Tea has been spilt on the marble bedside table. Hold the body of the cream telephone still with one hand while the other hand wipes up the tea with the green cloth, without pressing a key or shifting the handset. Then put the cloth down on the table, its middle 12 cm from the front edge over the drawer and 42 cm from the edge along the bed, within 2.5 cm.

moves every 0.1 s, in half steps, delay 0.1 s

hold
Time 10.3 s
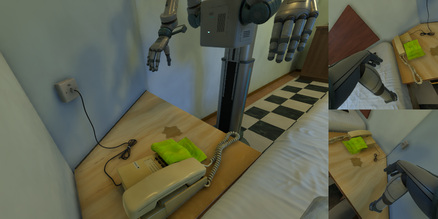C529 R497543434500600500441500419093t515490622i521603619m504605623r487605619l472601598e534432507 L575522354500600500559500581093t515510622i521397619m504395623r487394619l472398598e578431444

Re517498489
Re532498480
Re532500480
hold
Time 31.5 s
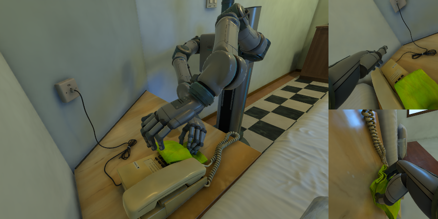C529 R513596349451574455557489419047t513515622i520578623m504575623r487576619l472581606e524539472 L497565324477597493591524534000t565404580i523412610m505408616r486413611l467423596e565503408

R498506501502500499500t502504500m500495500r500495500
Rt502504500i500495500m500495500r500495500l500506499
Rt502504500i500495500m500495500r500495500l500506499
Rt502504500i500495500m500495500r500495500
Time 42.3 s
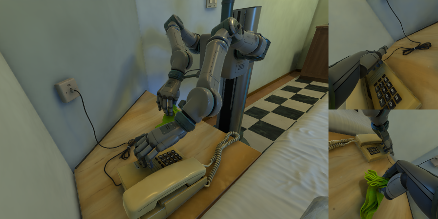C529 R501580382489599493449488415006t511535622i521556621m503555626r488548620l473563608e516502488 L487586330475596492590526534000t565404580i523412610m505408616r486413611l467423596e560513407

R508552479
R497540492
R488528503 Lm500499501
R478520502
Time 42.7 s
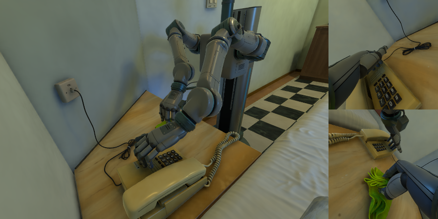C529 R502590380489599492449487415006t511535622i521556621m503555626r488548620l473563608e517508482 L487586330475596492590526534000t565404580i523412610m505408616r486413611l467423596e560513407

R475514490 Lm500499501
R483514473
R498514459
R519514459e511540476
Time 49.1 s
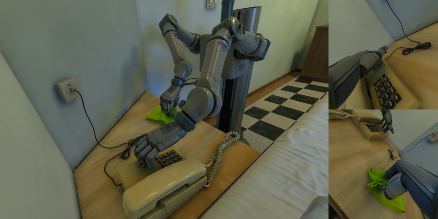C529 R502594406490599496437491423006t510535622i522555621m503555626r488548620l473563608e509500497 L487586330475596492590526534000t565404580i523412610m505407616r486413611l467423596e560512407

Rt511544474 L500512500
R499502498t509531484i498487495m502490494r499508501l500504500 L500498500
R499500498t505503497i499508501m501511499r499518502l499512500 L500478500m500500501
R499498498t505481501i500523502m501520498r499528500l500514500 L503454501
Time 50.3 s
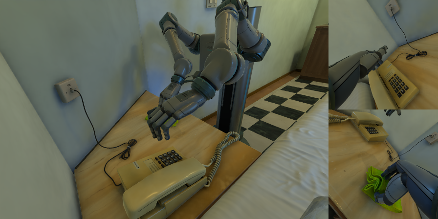C529 R502589406490599496437491423051t515515622i521581623m504580623r488581619l472582606e509498498 L501564333476597493591525534000t565404580i523412610m505407616r486413611l467423596e566495415

R503432501
R508424502502500499500e505472527
R513424501e504476526
R512440500
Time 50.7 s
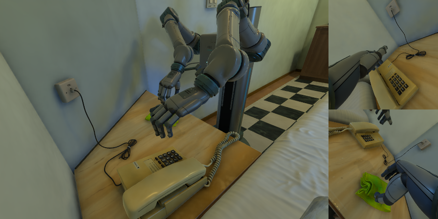C529 R504574406490599497437491423050t515515622i521580623m504580623r488581619l472582606e511492503 L502563333477597493591524534000t565404580i523412610m505407616r486413611l467423596e566494415

R509458499
R506480501
R501494502
hold
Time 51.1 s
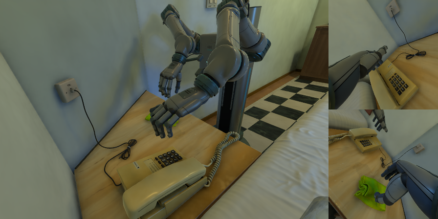C529 R505566406490599497437491423050t515515622i521580623m504580623r488581619l472582606e512488506 L502563333477597493591524534000t565404580i523412610m505407616r486413611l467423596e566494415

L502500499
hold
hold
hold
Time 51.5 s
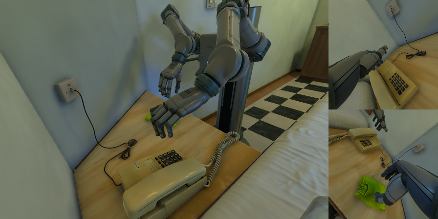C529 R505567406490599497437491423050t515515622i521580623m504580623r488581619l472582606e512488506 L502563333477597493591524534000t565404580i523412610m505407616r486413611l467423596e566494415

hold
hold
hold
hold
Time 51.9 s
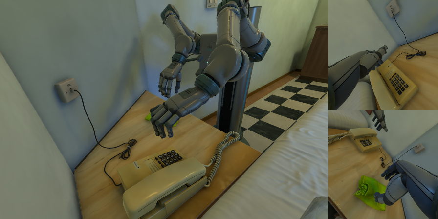C529 R505567406490599497437491423050t515515622i521580623m504580623r488581619l472582606e512488506 L502563333477597493591524534000t565404580i523412610m505407616r486413611l467423596e566494415

hold
hold
hold
hold
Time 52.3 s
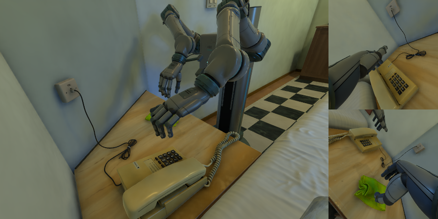C529 R505567406490599497437491423050t515515622i521580623m504580623r488581619l472582606e512488506 L502563333477597493591524534000t565404580i523412610m505407616r486413611l467423596e566494415

hold
hold
hold
hold
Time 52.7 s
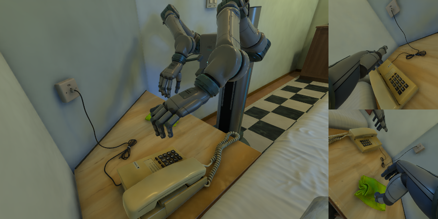C529 R505567406490599497437491423050t515515622i521580623m504580623r488581619l472582606e512488506 L502563333477597493591524534000t565404580i523412610m505407616r486413611l467423596e566494415

done
